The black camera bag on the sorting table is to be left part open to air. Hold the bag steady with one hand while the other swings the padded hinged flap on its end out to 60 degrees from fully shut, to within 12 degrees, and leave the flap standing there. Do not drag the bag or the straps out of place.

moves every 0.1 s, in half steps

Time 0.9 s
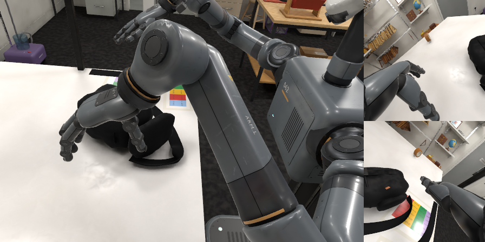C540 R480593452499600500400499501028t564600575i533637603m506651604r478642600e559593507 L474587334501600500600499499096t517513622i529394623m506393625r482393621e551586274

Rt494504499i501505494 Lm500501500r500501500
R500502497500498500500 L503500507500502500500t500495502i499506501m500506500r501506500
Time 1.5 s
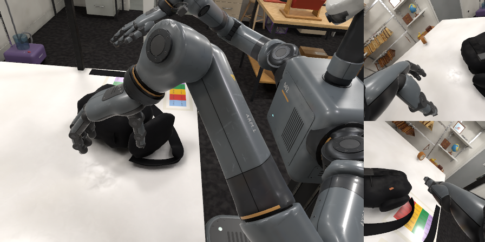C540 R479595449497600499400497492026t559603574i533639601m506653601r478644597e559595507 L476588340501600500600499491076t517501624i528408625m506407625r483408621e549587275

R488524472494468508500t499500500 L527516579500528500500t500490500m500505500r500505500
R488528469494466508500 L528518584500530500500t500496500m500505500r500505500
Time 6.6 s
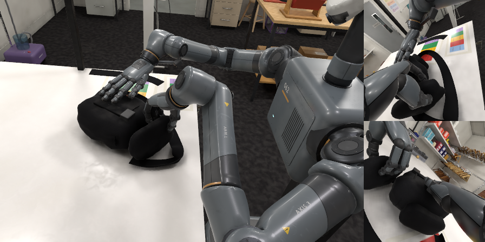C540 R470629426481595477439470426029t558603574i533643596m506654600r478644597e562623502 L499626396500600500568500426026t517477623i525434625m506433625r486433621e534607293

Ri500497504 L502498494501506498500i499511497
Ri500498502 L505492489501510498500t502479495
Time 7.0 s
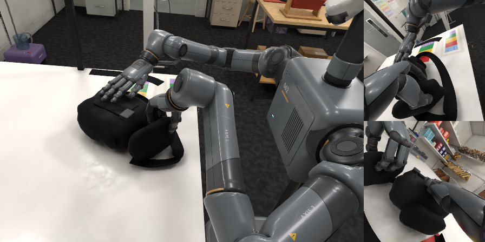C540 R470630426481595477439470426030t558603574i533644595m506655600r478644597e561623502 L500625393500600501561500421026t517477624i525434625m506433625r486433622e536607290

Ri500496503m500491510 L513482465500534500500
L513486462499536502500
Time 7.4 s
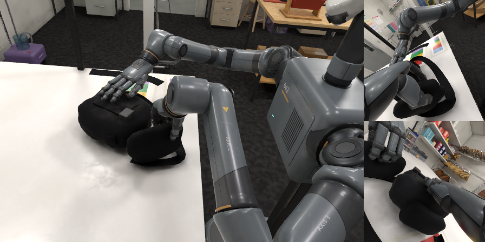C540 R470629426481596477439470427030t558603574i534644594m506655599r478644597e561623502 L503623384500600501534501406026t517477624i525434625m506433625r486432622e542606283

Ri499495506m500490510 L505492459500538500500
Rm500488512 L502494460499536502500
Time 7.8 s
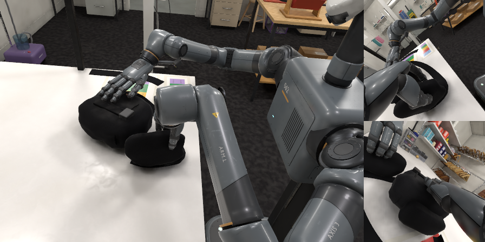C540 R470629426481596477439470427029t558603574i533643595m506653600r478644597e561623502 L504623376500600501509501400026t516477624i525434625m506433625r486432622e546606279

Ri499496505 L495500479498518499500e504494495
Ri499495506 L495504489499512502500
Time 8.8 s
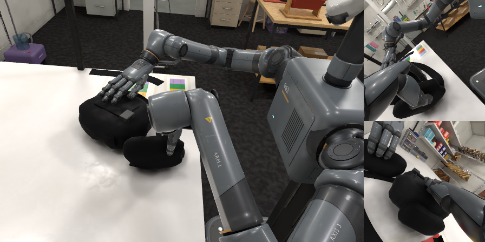C540 R470629426481596477439470426027t558603574i533642597m506652602r478644597e561623502 L504625373500600501501501400027t517477624i525435625m506433625r486433622e547607278

Lt500501500i500499500m500499500r500499500
L497494500t500501500i500498500m500498500r500498500
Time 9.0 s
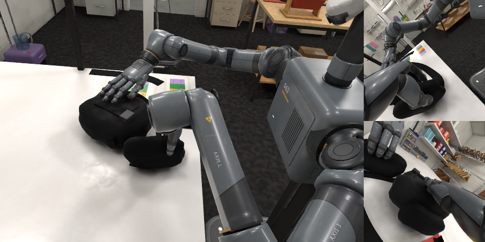C540 R470629426481596477439471426027t558603574i533642597m506652602r478644597e561623502 L504625373500600501501501400029t517479624i525434625m506432625r486432622e547607279

R499510504i500497503 L497490500t500501500i500498500m500498500r500498500
R499504504m500490510 L499486502t500502500i500498500m500497500r500497500
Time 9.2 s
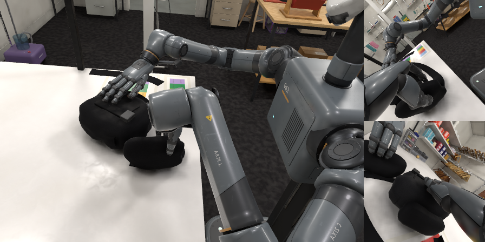C540 R470629426481596477439471426027t558603574i533641598m506652603r478644597e561623502 L503624373499600501502501400031t517479624i525433625m506431625r485431622e546606279

R499492504i500498502 L499478502t500505500i501493500m500494500r499493500
R499478504m500491508 L498464499t500509500i501488500m500489500r499490499
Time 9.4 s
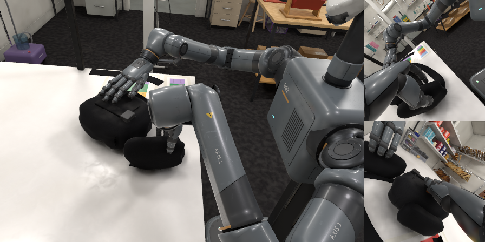C540 R470628426482596478439472426025t558603574i533640599m506650605r478644597e561622502 L503621373500600500502500400035t517481624i526430625m506428625r485428622e546605279

R499462504i500501499m500491508 L500448497t500512500i501485500m500486500r499486499
R501446506i500503497 L501440496498498499500t500508500
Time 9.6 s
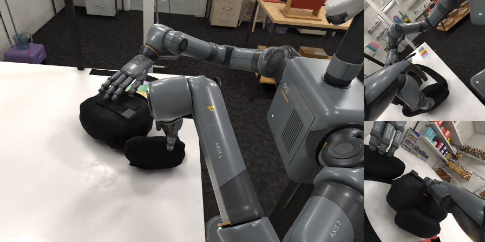C540 R470624427483596479439473425022t558603574i533640600m506644611r478644597e559620502 L503616373500600500502500400051t517488624i527420625m506420625r484420621e545603280

R507438507m500503497 L501434488500490500500
R512436514m500508492 L500432476501478498500r500499500
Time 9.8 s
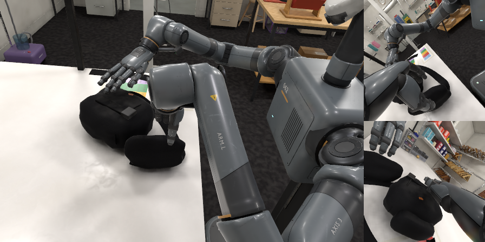C540 R470618427484596479439474426023t558603574i533642597m506643612r478644597e558617502 L503609372500600500505500400060t517492624i527415625m506415625r484415621e544600280

R522444524m500509491e508466516 L503440458501470498500
R528454533m500507493e522474521 L503452448500468500500
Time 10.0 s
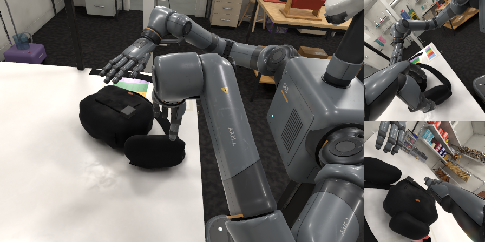C540 R473612430484597480438474426026t558603574i533642597m506649605r478644597e558614503 L503602368500600501516500401060t516492624i527415625m506415625r484415621e547596277

R530468537 L503468445500472500500
R529482536 L502480450500476500500
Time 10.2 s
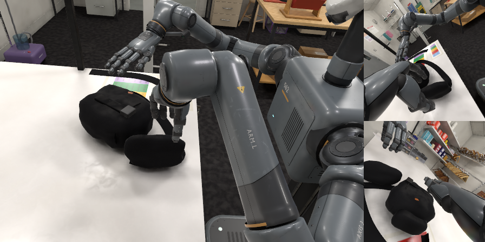C540 R476608434483596479439474426028t558603574i533642597m506653602r478644597e562612505 L503598362500600501527501404061t516492624i527415625m506415625r484415621e552594273

R520492527 L500490463498482499500
R511496515 L498496476498490499500
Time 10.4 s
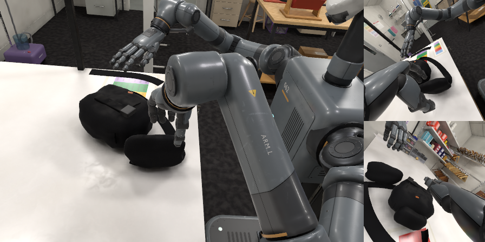C540 R478607436483596480438474426028t558603574i533642597m506653601r478644597e564612507 L503597358500600501533501405061t516492624i527415625m506415625r484415621e556592271

R504498508 L498498489500496500500
L500500497500498500500
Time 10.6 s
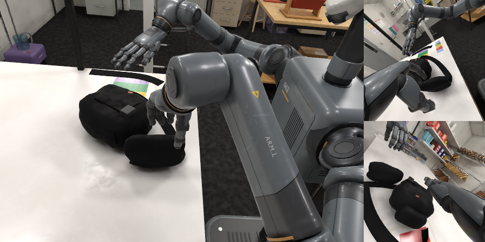C540 R479606437484596480439474426028t558603574i533642597m506653601r478644597e565612507 L503597356500600500535500406061t516492624i527415625m506415625r484415621e557592270

hold
hold
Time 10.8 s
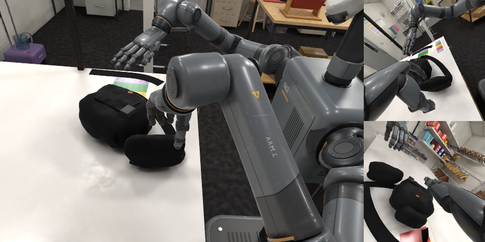C540 R479606438484597480438474426028t558603574i533642597m506653601r478644597e565612507 L503597356500600500536500407061t516492624i527415625m506415625r484415621e557592270

hold
hold
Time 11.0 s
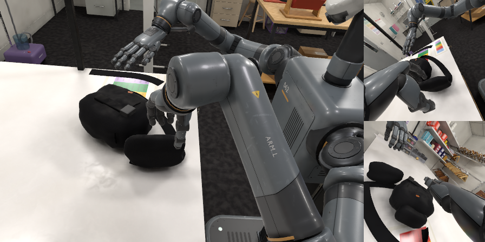C540 R479606438484597480438474426028t558603574i533642597m506653601r478644597e565612507 L503597356500600500536500407061t516492624i527415625m506415625r484415621e557592270

hold
hold
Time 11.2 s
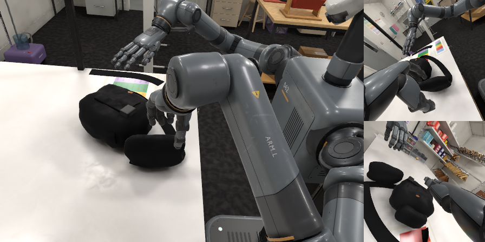C540 R479606438484597480438474426028t558603574i533642597m506653601r478644597e565612507 L503597356500600500536500407061t516492624i527415625m506415625r484415621e557592270

hold
hold
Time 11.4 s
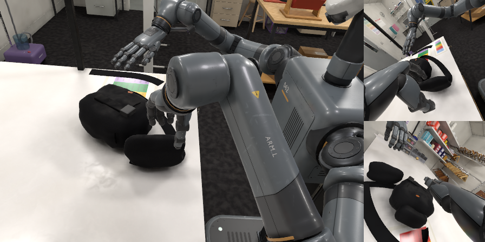C540 R479606438484597480438474426028t558603574i533642597m506653601r478644597e565612507 L503597356500600500536500407061t516492624i527415625m506415625r484415621e557592270

done
